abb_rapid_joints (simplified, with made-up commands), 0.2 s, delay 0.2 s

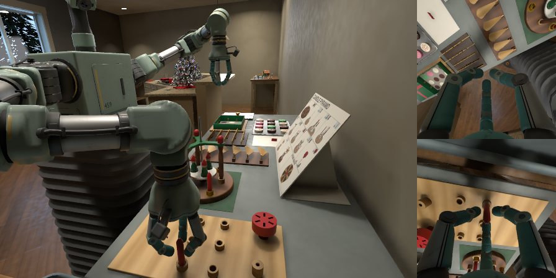R joints 84 61 -94 104 -125 98 33, 466 -356 68, 0 1 -100, -94 34 0, 25, tips 0 -20 146, 18 10 146, -18 10 146. L joints 126 55 -103 108 -108 124 -80, 423 295 322, 0 0 -100, -1 -100 0, 14, tips 0 15 147, 13 -8 147, -13 -8 147. Torso joints 385. Base. Camera 614 -660 401, -24 91 -33, 97 24 -4
T_ROB_R: MoveAbsJ [84.2,61.4,-93.8,104.1,-124.9,98.0,33.3], v10, fine, tool0;
T_ROB_R: g_MoveTo 24.7;
T_ROB_R: Set_thumb [0.0,-20.3,146.3];
T_ROB_R: Set_index [17.7,10.1,146.3];
T_ROB_R: Set_middle [-17.6,10.2,146.2];
T_ROB_L: MoveAbsJ [125.8,54.9,-102.6,108.4,-108.3,123.6,-79.9], v10, fine, tool0;
T_ROB_L: g_MoveTo 14.3;
T_ROB_L: Set_thumb [0.0,15.0,147.0];
T_ROB_L: Set_index [13.2,-7.6,146.5];
T_ROB_L: Set_middle [-13.2,-7.6,146.5];
Set_torso [385.0];
Set_base [0.0,0.0,0.0];

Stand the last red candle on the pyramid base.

T_ROB_R: g_MoveTo 16.3;
T_ROB_R: Set_thumb [0.0,-16.3,146.3];
T_ROB_R: Set_index [13.7,8.1,146.3];
T_ROB_R: Set_middle [-13.7,8.2,146.2];
T_ROB_L: Set_thumb [0.0,14.8,146.9];
T_ROB_L: Set_index [12.9,-7.7,146.4];
T_ROB_L: Set_middle [-12.9,-7.7,146.4];
Set_base [-0.1,0.0,0.0];
